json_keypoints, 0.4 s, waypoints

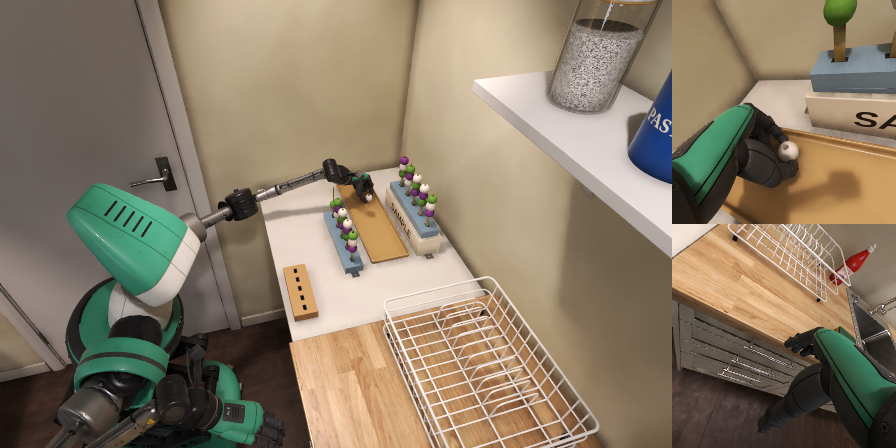R 401 -356 93, 0 0 -100, 100 0 0, 96, tips 15 -12 123, 21 106 124, 4 106 125, -13 107 122, -28 104 102. L 774 511 -7, 34 -13 -93, -63 -76 -12, 12, tips 16 -28 124, 15 -67 125, 6 -43 71, -10 -40 64, -22 -39 57. Base. Camera 541 -723 988, 7 74 -67, 100 -9 0
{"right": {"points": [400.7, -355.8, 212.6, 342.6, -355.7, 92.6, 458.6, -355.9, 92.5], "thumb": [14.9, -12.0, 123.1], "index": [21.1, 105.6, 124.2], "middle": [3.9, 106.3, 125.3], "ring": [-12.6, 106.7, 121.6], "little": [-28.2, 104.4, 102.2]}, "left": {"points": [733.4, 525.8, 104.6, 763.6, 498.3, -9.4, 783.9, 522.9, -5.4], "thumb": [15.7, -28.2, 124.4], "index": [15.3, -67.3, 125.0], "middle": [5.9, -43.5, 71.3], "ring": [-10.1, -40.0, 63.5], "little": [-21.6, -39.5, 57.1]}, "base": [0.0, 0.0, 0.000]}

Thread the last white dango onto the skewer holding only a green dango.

{"right": {"points": [400.9, -355.5, 212.2, 342.9, -355.5, 92.2, 458.9, -355.5, 92.2]}, "left": {"points": [722.4, 516.7, 154.6, 756.6, 493.9, 41.4, 769.3, 509.2, 43.9], "thumb": [14.7, -32.2, 123.5], "index": [15.3, -63.3, 124.0], "middle": [5.9, -43.5, 68.3], "ring": [-10.0, -41.0, 60.1], "little": [-20.6, -40.5, 55.1]}, "base": [-0.1, -0.1, 0.000]}
